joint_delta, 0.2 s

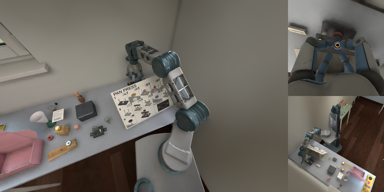R joints 32 -62 47 61 0 72 133, 631 165 941, 0 0 -100, -22 -97 0, 37, tips 0 -28 158, 28 0 157, 0 28 157, -28 0 158. Torso joints 593. Base. Head -6 54. Camera 12 155 1555, 58 -6 -81, -10 -100 0

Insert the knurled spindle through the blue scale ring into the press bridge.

R454504492473499535473501t500499500i501500500m500501500r499500500 B500500500
